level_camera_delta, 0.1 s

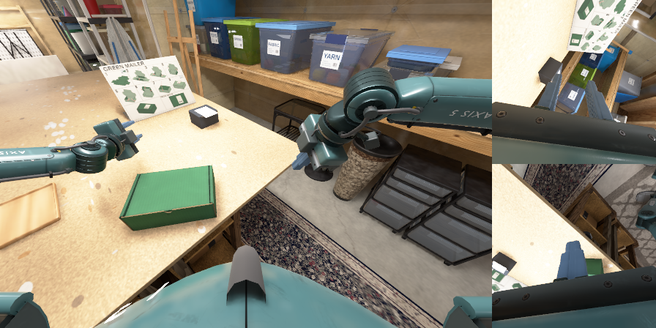R 132 287 306, -24 93 28, 12 32 -94, 0. L -387 299 495, -9 23 97, -24 -95 20, 38. Base. Head 0 43. Camera 472, 0 68 73, 100 0 0

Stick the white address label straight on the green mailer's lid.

R498500500500500500500 L498501500500500500500 B505496498
